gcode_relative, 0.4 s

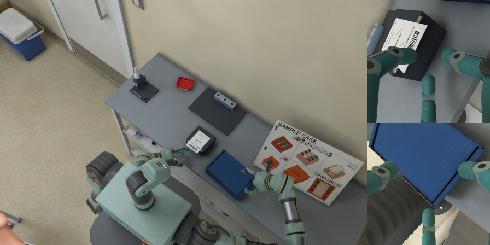R 441 -248 153, 9 52 -85, -15 -84 -53, 77, tips 0 -47 146, 40 23 146, -40 23 146. L 405 94 75, 76 -49 -42, -62 -73 -28, 34, tips 0 25 147, 21 -12 147, -22 -13 147. Base. Camera -120 -249 1533, 40 27 -87, 57 -82 1

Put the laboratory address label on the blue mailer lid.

T1 G91 G1 X0.0 Y0.0 Z0.0 A0.0 B0.0 C0.0 S77.8
T2 G91 G1 X27.7 Y-9.7 Z-0.4
